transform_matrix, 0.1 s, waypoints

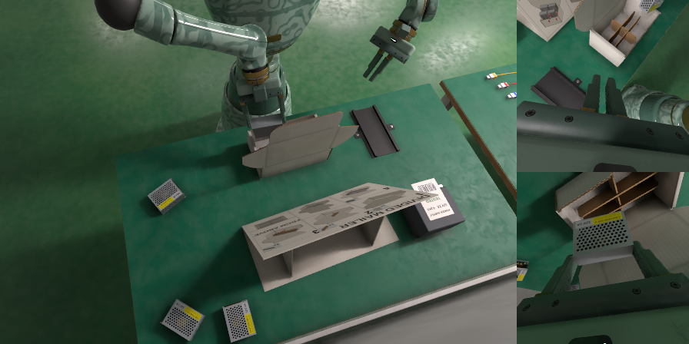R 456 -113 979, 48 9 -87, 15 97 18, 86. L 408 214 1012, 33 -58 -74, -87 -50 0, 10. Base. Camera 946 -296 1737, -41 14 -90, 27 96 3
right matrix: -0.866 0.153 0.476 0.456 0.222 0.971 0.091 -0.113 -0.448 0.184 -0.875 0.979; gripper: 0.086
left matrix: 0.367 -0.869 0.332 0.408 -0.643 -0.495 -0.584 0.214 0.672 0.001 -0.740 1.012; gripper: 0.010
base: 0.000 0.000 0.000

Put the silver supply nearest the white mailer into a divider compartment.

right matrix: -0.848 -0.006 0.530 0.457 0.024 0.998 0.050 -0.090 -0.530 0.055 -0.846 0.966; gripper: 0.070
left matrix: 0.367 -0.869 0.332 0.408 -0.642 -0.495 -0.585 0.214 0.673 0.001 -0.740 1.012
base: 0.000 0.000 0.001
